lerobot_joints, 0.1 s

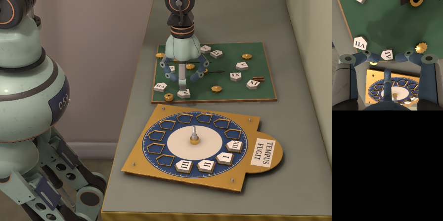R joints -1 26 116 0 31 26, 421 9 45, -1 0 -100, 90 -43 -1, 38, tips 0 -27 133, 24 13 133, -24 13 133. Torso joints 287. Base. Camera 597 -1147 781, -16 80 -57, 99 16 -5
{"j1.pos": -1.1, "j2.pos": 26.2, "j3.pos": 116.4, "j4.pos": 0.0, "j5.pos": 30.6, "j6.pos": 26.3, "grip.pos": 27, "thumb_x.pos": 0.0, "thumb_y.pos": -26.7, "thumb_z.pos": 132.9, "index_x.pos": 23.7, "index_y.pos": 13.4, "index_z.pos": 132.5, "middle_x.pos": -23.7, "middle_y.pos": 13.5, "middle_z.pos": 132.5, "t1.pos": 287.4, "forward.pos": 0.0, "left.pos": 0.0, "turn_left.pos": 0.0}

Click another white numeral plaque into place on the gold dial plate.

{"j1.pos": -1.1, "j2.pos": 26.5, "j3.pos": 116.4, "j4.pos": 0.1, "j5.pos": 30.3, "j6.pos": 26.3, "grip.pos": 27, "thumb_x.pos": 0.0, "thumb_y.pos": -26.7, "thumb_z.pos": 132.9, "index_x.pos": 23.8, "index_y.pos": 13.4, "index_z.pos": 132.4, "middle_x.pos": -23.8, "middle_y.pos": 13.5, "middle_z.pos": 132.5, "t1.pos": 287.3, "forward.pos": -0.1, "left.pos": 0.2, "turn_left.pos": 0.0}
